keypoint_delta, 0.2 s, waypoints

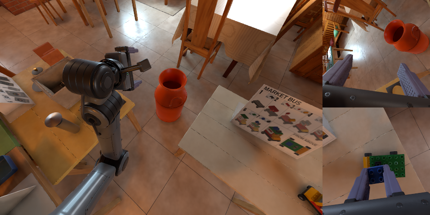R 792 636 -162, 28 94 20, 58 0 -81, 31. L -91 318 314, 23 61 76, 5 77 -64, 94. Base. Camera 800, 0 90 44, 100 0 0

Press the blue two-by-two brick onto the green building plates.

R520498477523500470485500519 L500500500 B500500500
